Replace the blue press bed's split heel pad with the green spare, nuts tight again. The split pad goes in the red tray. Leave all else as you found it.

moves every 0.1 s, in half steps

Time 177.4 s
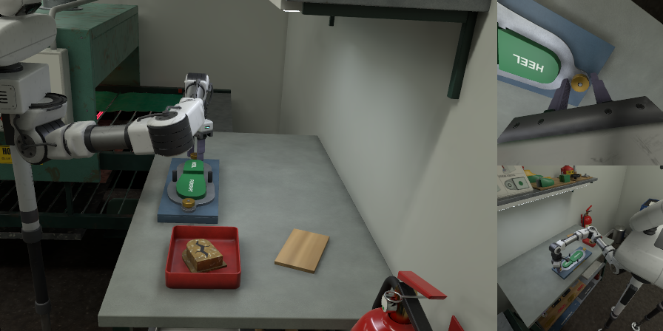C523 R461644612500600500427500568040e455595522

R500500500500382500500e504520504
R498500500500382500500
R500500500500384500500e504520502
R500500500500384500500
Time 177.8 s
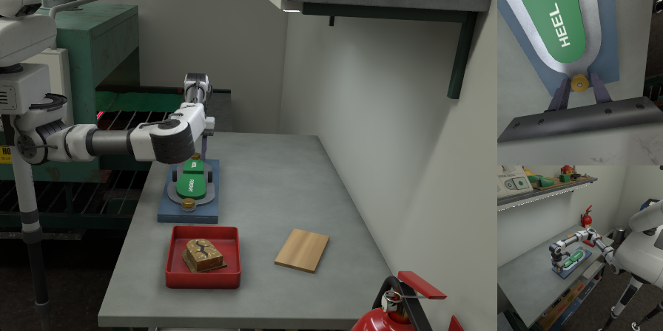C523 R461644612500600500400500491040e456600523

R500500500500382500500e504522504
R500502500500382500500e500500502
R500502500500382500500e496478496
R500500500500382502500
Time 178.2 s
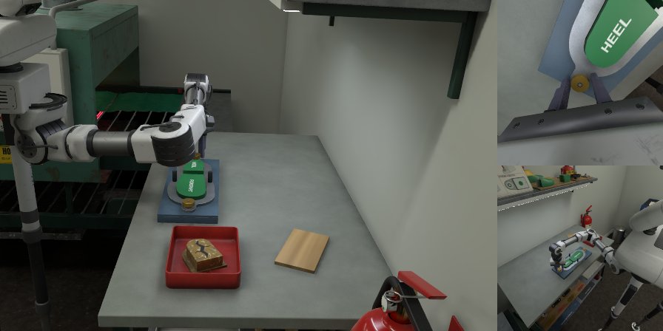C523 R461645612500600500440500420040e456600523

R500498500500382502500e502512502
R500500500500384502500e502510500
R500500500502384500500e498486498
R500500500502382500500e498490498
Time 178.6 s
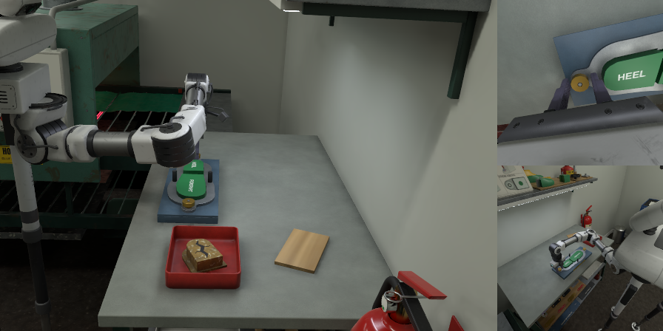C523 R461644612500600500519500402040e456601523

R500500500500382500500
R500500500500390500500e502516504
R500500500500430500500
R500500500500472500500
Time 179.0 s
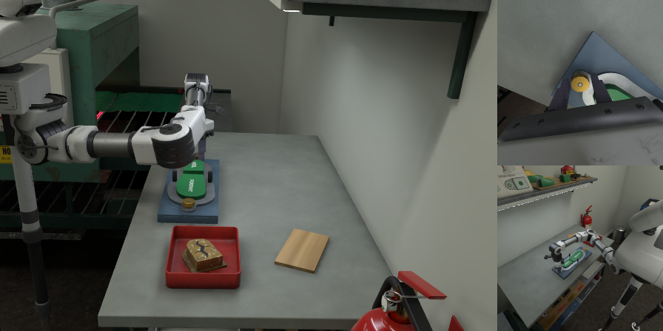C523 R461644612500600500579500439040e456602523

hold
R500500500500500500475
R500500500
hold
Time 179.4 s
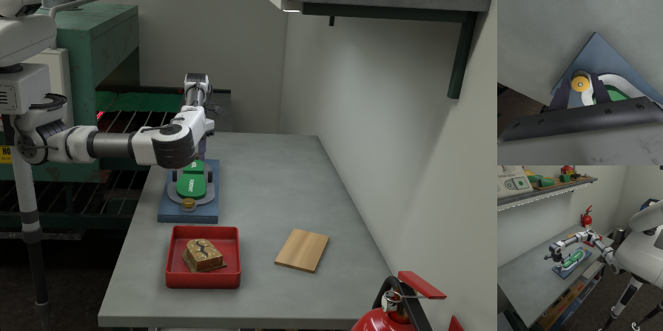C523 R461644612500600500580500440033e456603523

hold
R500500500500508500500
R500500500500546500500
R500500500500590500500e498486498
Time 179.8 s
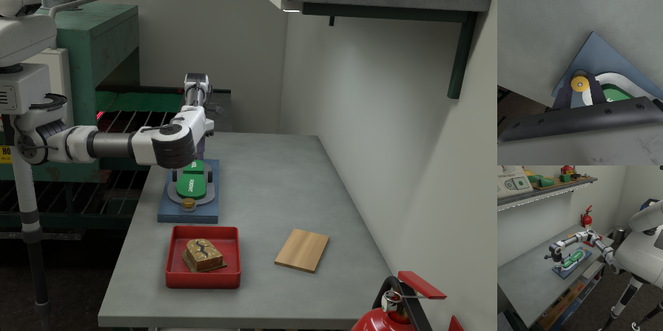C523 R461644612500600500572500431030e456602523

R500500500500612500500e495476494
R500500500500616500500
R500500500500618500500e496478498
R500500500500618498500e493470495
